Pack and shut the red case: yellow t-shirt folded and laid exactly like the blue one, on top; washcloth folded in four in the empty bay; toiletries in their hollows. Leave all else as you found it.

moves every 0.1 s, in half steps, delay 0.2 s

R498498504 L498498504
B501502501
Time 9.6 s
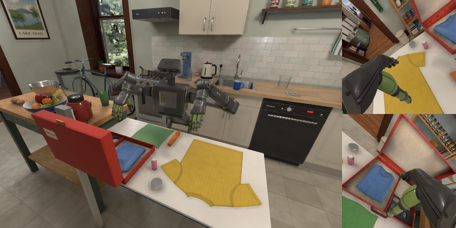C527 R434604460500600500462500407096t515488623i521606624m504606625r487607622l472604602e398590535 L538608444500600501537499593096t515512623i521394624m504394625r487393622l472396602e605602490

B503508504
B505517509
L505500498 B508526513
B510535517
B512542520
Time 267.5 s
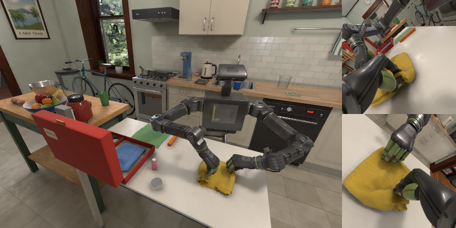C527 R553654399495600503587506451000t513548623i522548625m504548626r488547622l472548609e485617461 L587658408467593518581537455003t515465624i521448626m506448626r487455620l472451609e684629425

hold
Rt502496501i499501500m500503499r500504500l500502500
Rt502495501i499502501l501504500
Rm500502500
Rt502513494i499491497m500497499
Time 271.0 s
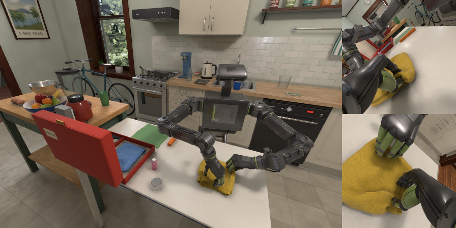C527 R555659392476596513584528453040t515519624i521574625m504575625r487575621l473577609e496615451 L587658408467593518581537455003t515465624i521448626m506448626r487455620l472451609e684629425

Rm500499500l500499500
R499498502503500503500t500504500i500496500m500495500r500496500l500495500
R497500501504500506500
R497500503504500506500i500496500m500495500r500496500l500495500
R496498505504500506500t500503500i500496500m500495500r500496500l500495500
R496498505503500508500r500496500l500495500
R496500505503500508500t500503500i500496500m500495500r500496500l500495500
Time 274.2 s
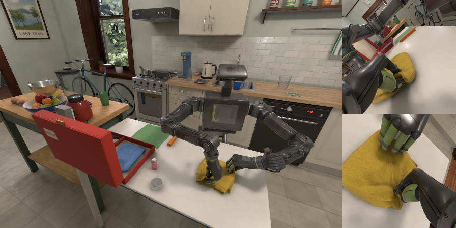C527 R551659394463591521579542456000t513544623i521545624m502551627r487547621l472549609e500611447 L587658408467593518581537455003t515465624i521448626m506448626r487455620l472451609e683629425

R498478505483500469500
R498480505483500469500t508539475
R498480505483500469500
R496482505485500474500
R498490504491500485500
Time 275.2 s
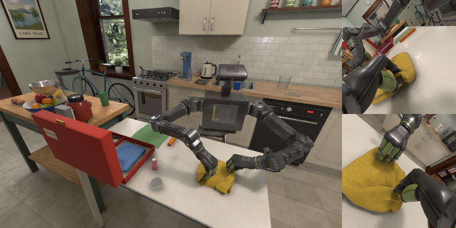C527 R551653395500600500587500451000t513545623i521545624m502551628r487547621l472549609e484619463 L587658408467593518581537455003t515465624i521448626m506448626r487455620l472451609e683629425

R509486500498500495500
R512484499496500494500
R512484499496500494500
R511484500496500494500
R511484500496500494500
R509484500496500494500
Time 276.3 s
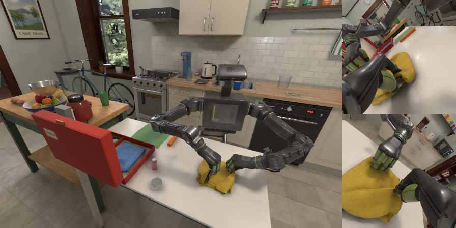C527 R556646393510599494587488451000t513545623i521545624m502551628r487547621l472549609e484619463 L587658408467593518581537455003t515465624i521448626m506448626r487455620l472451609e683629425

hold
hold
hold
R496500505498500495500
R490504507497500492500
R486508507495500491500
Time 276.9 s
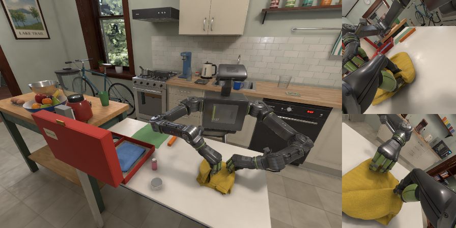C527 R557645393512599493586486452000t513545623i521545624m502551628r487547621l472549609e484619463 L587658408467593518581537455003t515465624i521448626m506448626r487455620l472451609e683629425

R489508506494500493500
R489506506494500493500
R489506506495500491500
R489506506497500492500
R489506506497500492500e490506518
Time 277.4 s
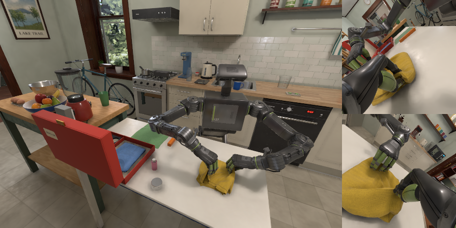C527 R554648394520597488585477453000t513545623i521545624m502551628r487547621l472549609e481623468 L587658408467593518581537455003t515465624i521448626m506448626r487455620l472451609e684629425

R489508506495500491500e489506521
R488508508493500490500
R488508508493500490500
R486510507495500491500
R488510508496500489500
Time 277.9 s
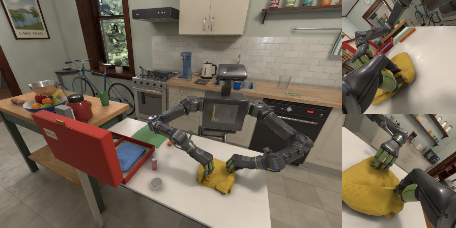C527 R551650396528595484583468454000t513545623i521545624m502552628r487547621l472549609e478625474 L587658408467593518581537455003t515465624i521448626m506448626r487455620l472451609e683629425

R489508506494500489500
R489508506493500490500
R489508506493500490500
R488510508495500491500
R489510506495500491500
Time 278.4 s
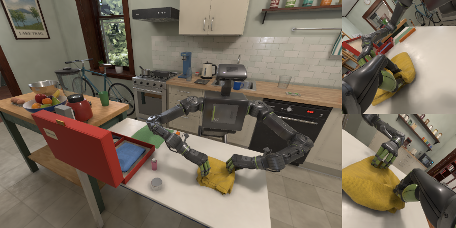C527 R548653397537591479579458456000t513545623i521545624m502552628r487547621l472549609e476629480 L587658408467593518581537455003t515465624i521448626m506448626r487455620l472451609e683629425

R490510507495500491500
R491508505497500492500
R491508505496500494500
R489508504494500493500
R489510506495500491500
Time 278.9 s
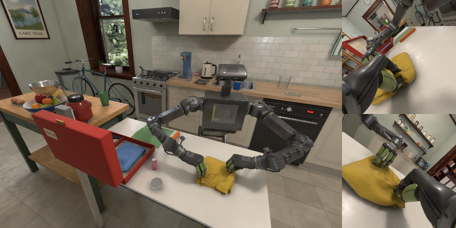C527 R545656398544586476575450458000t513546623i521545624m502552628r487547621l472549609e475633485 L587658408467593518581537455003t515465624i521448626m506448626r487455620l472451609e683629425

R490508507497500492500
R496506505497500497500
hold
R502498501500500500500
hold
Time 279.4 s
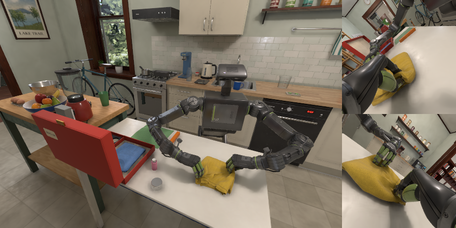C527 R543658399549583473572444460000t513546623i521545624m502552628r487547621l472549609e475636489 L587658408467593518581537455003t515465624i521448626m506448626r487455620l472451609e683629425

hold
hold
R505498502
hold
hold
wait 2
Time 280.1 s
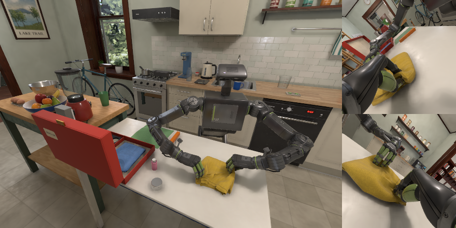C527 R543658399549583473572444459000t513546623i521545624m502552628r487547621l472549609e475636489 L587658408467593518581537455003t515465624i521448626m506448626r487455620l472451609e683629425

R507496499503500503500
R512496497505500509500
R512494497504500511500
R512494497504500511500
R511494496507500510500
R511496496507500510500
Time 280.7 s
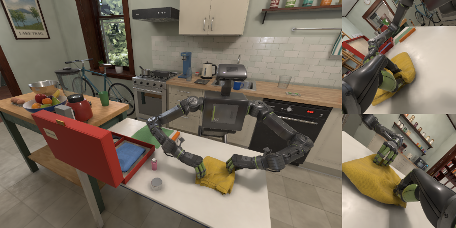C527 R545658398544586475575450458000t513546623i521545624m502552628r487547621l472549609e475635486 L587658408467593518581537455003t515465624i521448626m506448626r487455620l472451609e683629425

R511496494504500511500
R512496497504500511500
R509496500504500506500
hold
hold
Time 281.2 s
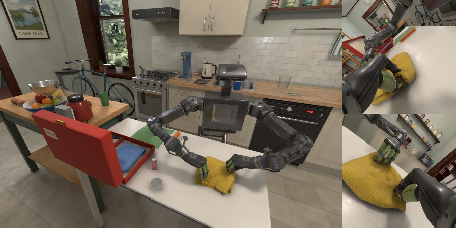C527 R547657397536591479579458456000t513546623i521545624m502552628r487547621l472549609e476632481 L587658408467593518581537455003t515465624i521448626m506448626r487455620l472451609e683629425

hold
hold
hold
R500498500
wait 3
R504496502t507533479i497482490m503485491r500502501l500502500e499494497
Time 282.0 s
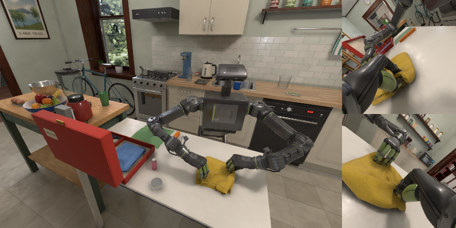C527 R547657397536591480580459455000t513546623i521545624m502552628r487547621l472549609e476631481 L587658408467593518581537455003t515465624i521448626m506448626r487455620l472451609e683629425

R505496498t504513493i499499498m502499496r499512501l498509501e500494496
R507496499t502486501i501518502m501509496r499524502l499520501
R508496497t501474503i500523502m501516499r499522500l500521500
R507494499t502471503i500519501m501516498r501514499l501513499
R507494499t501483501i499512500m500513500l501508499
R507496499t500495500i499504499m500505500l501504500
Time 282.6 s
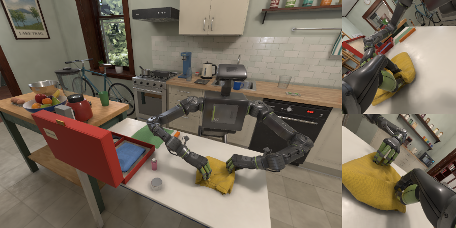C527 R548657396536591480580459455010t515536623i522561626m504561625r486568623l471567610e476631480 L587658408467593518581537455003t515465624i521448626m506448626r487455620l472451609e683629425

R507494499t500501500m500501500
R506484501504500506500
R505474502506500511500
R505468502507500514500
R505468502507500514500
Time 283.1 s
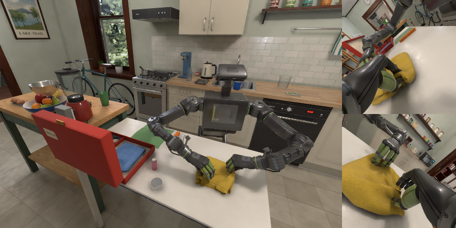C527 R550655395534592481580461455036t515521625i521572626m504572625r487573622l472575610e477630478 L587658408467593518581537455003t515465624i521448626m506448626r487455620l472451609e683629425

R505466502509500515500
R505468504509500515500
R505468504507500514500
R505470504507500514500
R505480502505500509500
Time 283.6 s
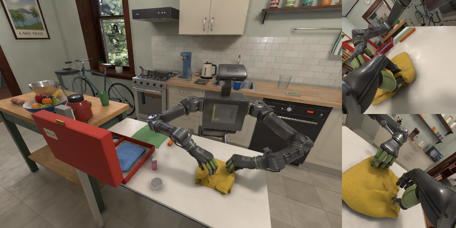C527 R550647396522597488584475452036t515521625i521572626m504572625r487573622l472575610e478622472 L587658408467593518581537455003t515465624i521448626m506448626r487455620l472451609e683629425

hold
hold
R499498502
Lt506457477i496529485r501503499
L504502502t504469486i498517492m498507495r500494501l498493501
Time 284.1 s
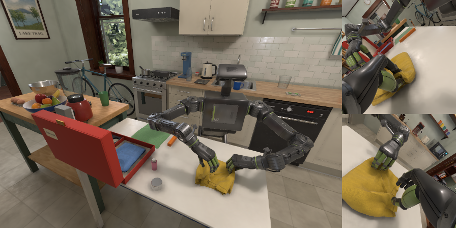C527 R551644396515598492586483452036t515521625i521572626m504572625r487573622l472575610e480619469 L587658408467593518581537455003t515465624i521448626m506448626r487455620l472451609e683629425

L506504501499500497500t501496498i499494499m498487500r499484502l498484502
L507504499498500495500t500516501i499479500m498479499r499469502l500473500
L508500497496500494500t500522501i500476499m500481499r500477500
L508498497496500494500t500523501i500477498m500485499r501488499
L507496499496500494500t500509500i500491499m500493500r501494499l501494499
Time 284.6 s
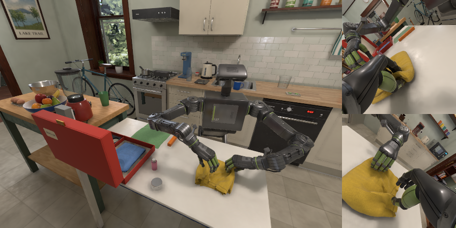C527 R550644396515598492586482452036t515521625i521572626m504572625r487573622l472575610e480619469 L588659408470594517582535455023t515471624i521435626m504432626r486432623l471430611e684628425

L507498499496502494500t500504500i500499500
L505498498498502495500
L504498500497500497500t501502500
L504496500495498496500t501501500i500501500
L507496499496500494500
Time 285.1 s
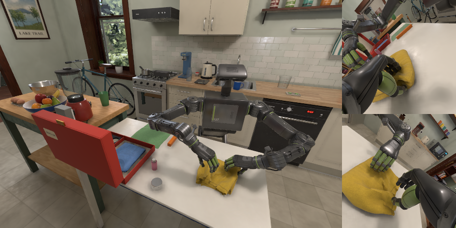C527 R550644396515598492586482452036t515521625i521572626m504572625r487573622l472575610e480619469 L590658407475596515583529453048t515485624i521422625m504423625r487423622l472420609e683626424

L505496498498500495500t500498500
L504498500497500497500
L504498500497500497500
L507496499498500495500e498484495
L507496499496500494500
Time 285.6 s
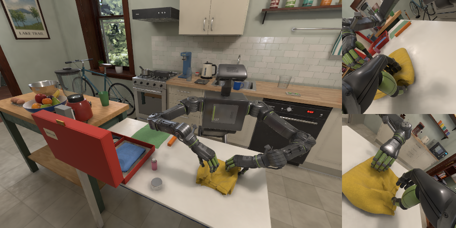C527 R550644396515598492586482452036t515521625i521572626m504572625r487573622l472575610e480619469 L591658406479597511585524453047t515484624i521423625m504422625r487422622l472420609e684624424

L505498498496500494500
L504498500497500497500
hold
hold
hold
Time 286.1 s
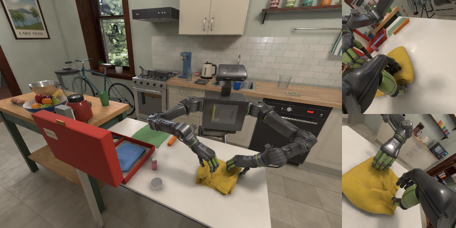C527 R550643396515598492586482452036t515521625i521572626m504572625r487573622l472575610e480619469 L593658405483598509586519452047t515484624i521423625m504422625r487422622l472420609e684622423

hold
hold
L499500502
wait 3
R504494506499490502500t500495500i500505500m500505500r500505500l500505500 L503484499497500497500
R507492510498480504500 L505468498496500494500
R508490512498476505500 L507462499496500494500
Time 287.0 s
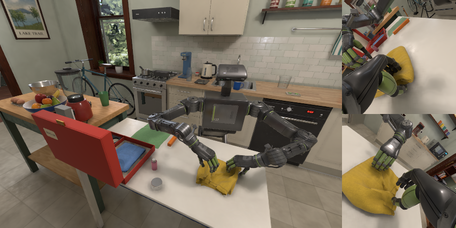C527 R550644396515598492586483452036t515521625i521572626m504572625r487573622l472575610e480619469 L593658405484598509586519452047t515484624i521423625m504422625r487422622l472420609e684622423

R508490512498478505500e508490486 L507462499496500494500
R508490512498478505500 L507462499497500492500
R508490512498476505500 L507464499496500494500
R512494516499474506500 L514472502498494495500
R518498519499472508500 L521478507498486495500
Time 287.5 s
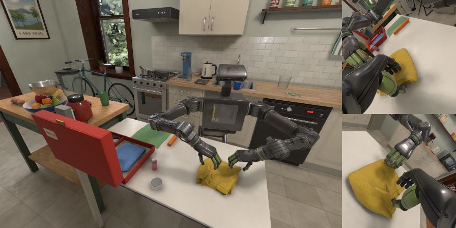C527 R552641399512599493595486472045t515516625i521577626m504577625r487578622l472580610e482618466 L595649404490599506587511452047t515484624i521423625m504422625r487422622l472420609e683615422

R521500522498470510500 L526480511498482495500
R521500522497470512500 L526480511499482497500
R521500522498470510500 L524482510499482497500
R519500521498470510500 L525480509500484496500
R519500521498470510500 L525480509500484496500
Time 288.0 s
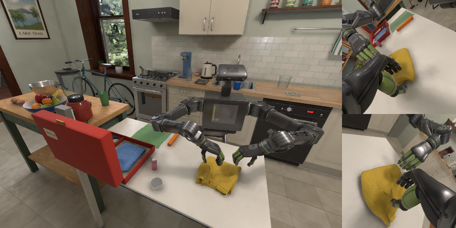C527 R557641404506600494600494499045t515516625i521577626m504577625r487578622l472580610e486617461 L600643406494600503593507464047t515484624i521423625m504422625r487422622l472420609e689611424

R521500522498470510500 L524482510498482495500e529480515
R521500522498470510500 L524482510498482495500e526480516
R520500524498470510500 L524480510497484497500e527480518
R518502523498470510500 L524480510499484497500e525486518
R520502524498470510500 L524482510500482496500
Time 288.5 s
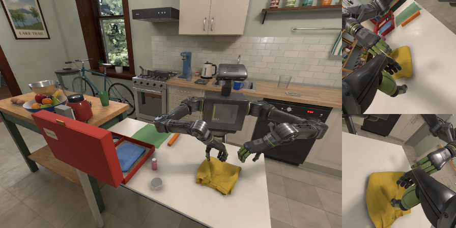C527 R562642410499600492596503528045t515516625i521577626m504577625r487578622l472580610e491615455 L607639408498600501598502479047t515484624i521423625m504422625r487422622l472420609e697607429

R523502521498470510500 L524484510499480497500
R528504521496468509500e527490477 L523488512500478500500
R530506522496468509500e527490479 L523490512500478500500
R529506524497468507500 L523490512500478500500
R529506524497468507500 L523492512500478500500
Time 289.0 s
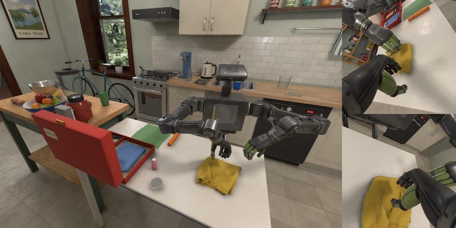C527 R568643415493599488583512554045t515516625i521577626m504577625r487578622l472580610e497614449 L613635411499600500600501498047t515484624i521423625m504422625r487422622l472420609e704604434

R530506522496468509500 L523492512500478500500
R530508522496470509500 L524490510500478500500
R529508524496470509500 L524490510500476500500
R529506524497468507500 L523490512500476500500
R526506520497470507500 L520492513501480498500
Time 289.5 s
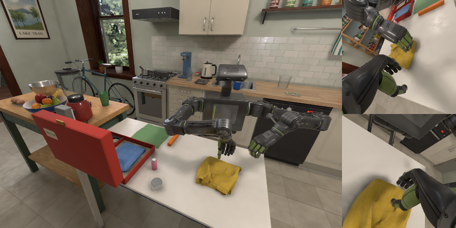C527 R576645420489598482562520575045t515516625i521577626m504577625r487578622l472580610e506613444 L620633413500600500598501519047t515484624i521423625m504422625r487422622l472420609e711603442

R516504514498482505500 L512494507501488498500
L503496503
hold
hold
hold
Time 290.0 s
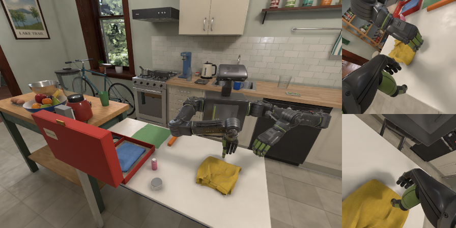C527 R581647424488597479547525585045t515516625i521577626m504577625r487578622l472580610e513612440 L624632415500600500595500531047t515484624i521423625m504422625r487422622l472420609e715602446

hold
hold
L497498503
R497498503
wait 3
R499512502
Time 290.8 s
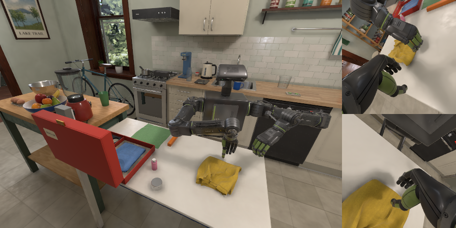C527 R580647424488597479547524585045t515516625i521577626m504577625r487578622l472580610e513612440 L624632415500600500595500531047t515484624i521423625m504422625r487422622l472420609e715602446

R500528500497500501500
R500534500
R500532500497500501500e499512502
R500532500497500501500e497508503
R500530500497500501500
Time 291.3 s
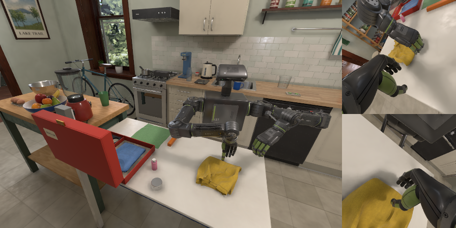C527 R581653423487597478547526584045t515516625i521577626m504577625r487578622l472580610e513615441 L624632415500600500595500531047t515484624i521423625m504422625r487422622l472420609e715602446

R499524502
R499518502
R497514501
R497512501
R499506502
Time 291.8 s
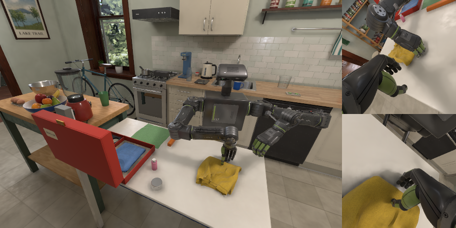C527 R581660423486596476547527584045t515516625i521577626m504577625r487578622l472580610e512618441 L624632415500600500595500531047t515484624i521423625m504422625r487422622l472420609e715602446

Ri500501500
R497504501i500502500
hold
R497504501497500501500t500506500i500496501m500495501r500495500l500497500
R496502498495500502500
R495500498492500503500m500495500r500494500l500496500
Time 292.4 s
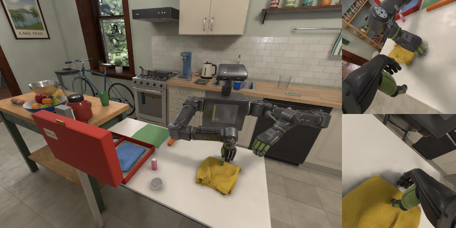C527 R581661423487596477547527584045t515516625i521575625m504577625r487578622l472580610e512619441 L624632415500600500595500531047t515484624i521423625m504422625r487422622l472420609e715602446

R495500498491500505500t500505500i500494500m500494500r500494500l500496500
R495502498491500505500t500504500i500494500m500494500r500494500l500496500
R497502497491500505500t500505500i500494500m500494500r500494500l500496500
R497500497491500505500t500505500i500495500m500494500r500494500l500495500
R497500497491500505500t500505500i500495500m500494500r500494500l501495500
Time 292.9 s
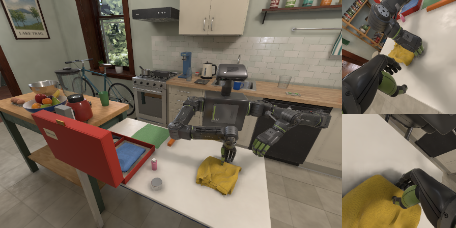C527 R580661422483594471546533582027t515524625i521566625m504567626r487568622l472573610e512618441 L624632415500600500595500531047t515484624i521423625m504422625r487422622l472420609e715602446

R495500498492500503500t500505500i500495500m500494500r500494500l501494500
R496500498492500503500t500505500i500495500m500494500r500494500l500494500
R496500498491500505500t500505500i500494500m500494500r500494500l500494500
R496500498491500505500t500506500i500494500m500494500r500494500l500494500
R496500498492500503500t500506499i500494499m500493499r500494500l500494500
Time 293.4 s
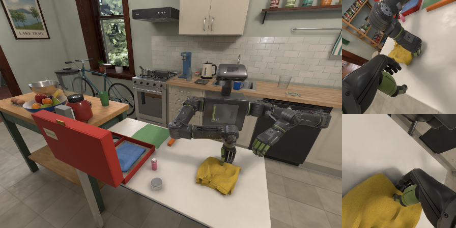C527 R579661420480591464545541579011t515532625i521558626m504558626r487558622l472564610e512617441 L624632415500600500595500531047t515484624i521423625m504422625r487422622l472420609e715602446

R497502497492500503500t500506499i500493499m500493499r500494499l500494500
R497502497492500503500t499506499i500494499m500493499r500494499l500494500
R496502498494500504500t499504500i500494499r500495500l500494499
R496502498494500504500t500511497i499494498m500497498l500493499
R496502498t503530488i498485494m501492496
